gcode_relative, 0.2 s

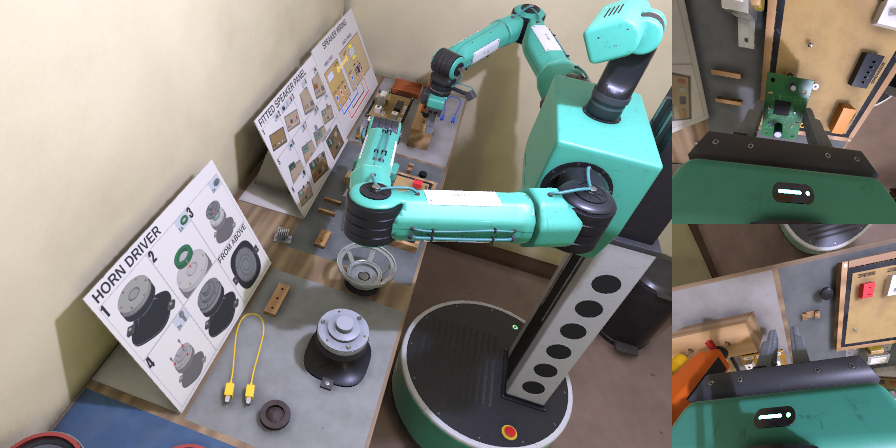R 405 -311 129, 0 0 -100, 2 100 0, 19. L 502 34 72, 1 0 -100, -100 2 -1, 57. Base. Camera 371 1124 950, 14 -73 -67, -95 -29 12

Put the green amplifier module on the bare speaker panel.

T2 G91 G1 X-16.4 Y-0.5 Z-10.9 A0.0 B0.0 C0.0 S47.6
